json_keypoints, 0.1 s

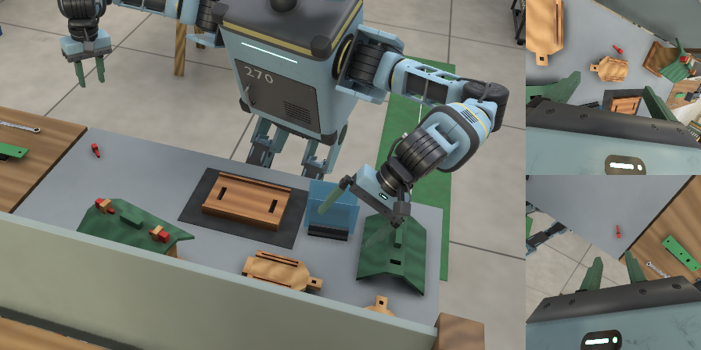R 464 -346 241, 0 1 -100, 91 -42 0, 40. L 555 422 233, 33 -40 -86, 20 -86 48, 110. Base. Camera 1330 632 1022, -67 -35 -65, -51 86 6
{"right": {"points": [463.8, -346.4, 361.1, 437.1, -333.0, 241.1, 491.2, -358.1, 241.1]}, "left": {"points": [514.9, 470.0, 335.6, 567.9, 366.7, 263.9, 541.4, 477.9, 202.0]}, "base": [0.0, 0.0, 0.000]}

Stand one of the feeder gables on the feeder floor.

{"right": {"points": [463.8, -346.4, 361.2, 437.2, -333.0, 241.2, 491.3, -358.1, 241.2]}, "left": {"points": [511.5, 484.0, 342.1, 559.9, 395.0, 250.7, 532.1, 515.6, 210.9]}}
